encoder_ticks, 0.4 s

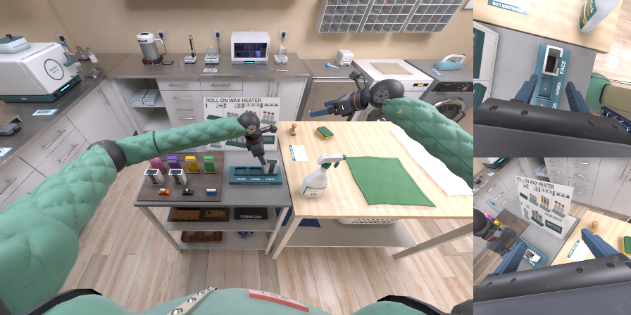R joints 36 63 -31 114 -97 54 -8, 783 -335 1262, 54 59 -60, 71 -71 -6, 110. L joints 62 25 -79 103 -109 73 -16, 701 -116 1054, 0 -37 -93, -100 0 0, 57. Torso joints 914. Base. Camera 145 -5 1671, 67 1 -74, 2 -100 0
2456,2760,1701,3347,944,2662,1952,110,2758,2331,1148,3215,806,2877,1861,57,914,0,0,2048

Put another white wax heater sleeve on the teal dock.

2454,2760,1701,3345,947,2661,1948,110,2743,2453,1166,3288,838,2870,1810,57,914,0,0,2048
